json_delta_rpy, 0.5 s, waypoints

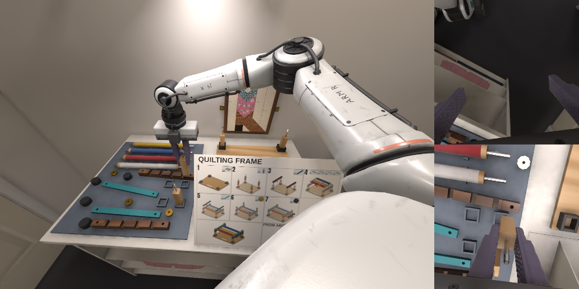R 528 -159 148, 0 0 -100, -60 -80 0, 23. L 320 359 203, 0 0 -100, 0 100 0, 128. Base. Head -34 40. Camera 140 -47 552, 63 -43 -64, -56 -83 0

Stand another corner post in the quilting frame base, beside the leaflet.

{"right": {"position": {"x": -35.6, "y": -98.4, "z": 2.1}, "rotation": {"roll": 0.1, "pitch": 0.1, "yaw": -0.5}, "grip": 0.00}, "left": {"position": {"x": 0.0, "y": -0.1, "z": 0.0}}, "head": {"pan": 0.1, "tilt": 0.0}}
